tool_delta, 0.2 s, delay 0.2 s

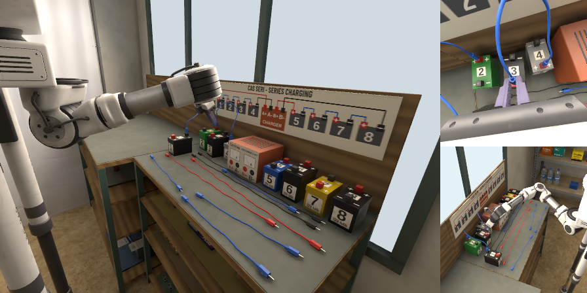R -27 221 998, 43 84 33, 61 0 -79, 12. Base. Camera 410, 1 33 94, 100 -4 0

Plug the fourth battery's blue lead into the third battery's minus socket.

R550503540501531498489 B500500500
